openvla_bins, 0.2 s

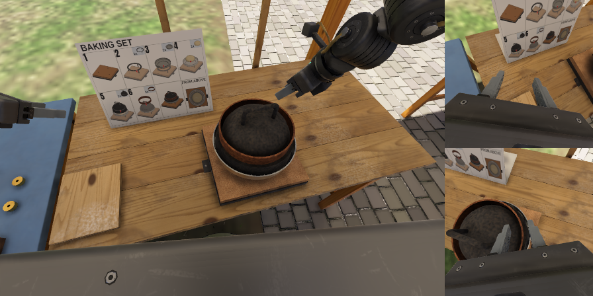R 174 -159 524, -35 12 93, 72 -60 35, 36. L -445 -97 485, 23 -10 97, 93 30 -19, 60. Base. Camera 607, 0 -53 -85

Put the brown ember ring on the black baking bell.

144 121 106 128 128 128 102 128 128 128 128 128 128 140 128 128 128
